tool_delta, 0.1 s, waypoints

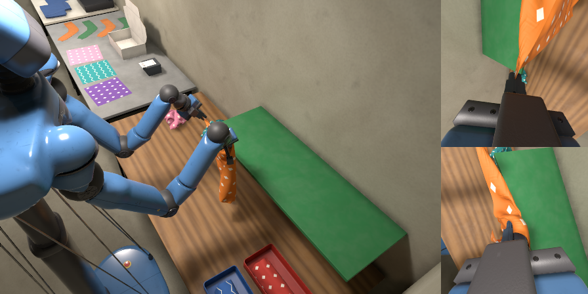R 47 889 881, 18 81 55, 86 -40 31, 6. L -61 890 1055, 55 77 34, -65 64 -40, 2. Base. Camera 1348, 1 72 70, 100 -2 0

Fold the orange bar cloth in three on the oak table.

R500500500500500500494 L500500500500500500498 B500500500
